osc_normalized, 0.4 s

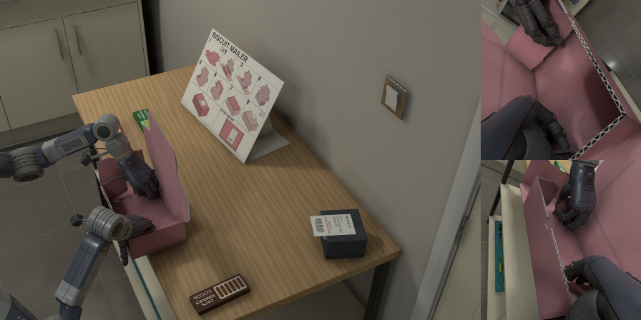R 507 -98 856, 4 -3 -100, 65 76 0, 96, tips 15 -10 124, 21 102 125, 4 103 125, -12 104 121, -28 103 103. L 599 116 835, 19 18 -97, -23 96 13, 12, tips 14 -27 126, 20 -39 112, 3 -70 123, -12 -73 122, -28 -74 109. Base. Camera 299 -1198 2092, 33 68 -65, 90 -44 0

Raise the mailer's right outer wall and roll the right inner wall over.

[0.093, -0.089, -0.005, 0.088, 0.170, 0.633, -0.73, 0.000, 0.023, 0.001, -0.001, -0.034, 0.000, 0.000, -0.025, -0.002, 0.001, 0.006, -0.001, 0.002, 0.023, -0.009, 0.000, 0.000, 0.000, 0.000, 0.000, 0.000, 1.00, 0.000, 0.000, 0.000, 0.000, 0.000, 0.000, 0.000, 0.000, 0.000, 0.000, 0.000, 0.000, 0.000, 0.000, 0.000, 0.000, 0.000, 0.000]
